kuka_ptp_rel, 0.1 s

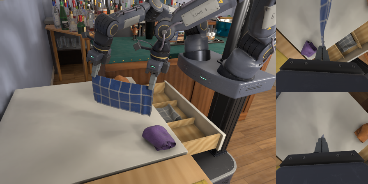R joints -11 77 27 34 -65 78 80, 703 -62 973, 22 -23 -95, -72 -69 0, 2. L joints 6 42 21 95 -40 49 -9, 517 129 972, 9 -10 -99, -72 -69 0, 2. Torso joints 583. Base. Camera 837 680 1301, -37 -79 -49, -91 41 4

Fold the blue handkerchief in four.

R: PTP_REL {A1 -0.63, A2 0.65, A3 -0.06, A4 -1.06, A5 -0.37, A6 -0.76, A7 -2.63}
R: GRIP(0.0)
L: PTP_REL {A1 -1.25, A2 -0.60, A3 -0.93, A4 1.24, A5 -0.04, A6 -1.06, A7 3.85}
L: GRIP(0.3)
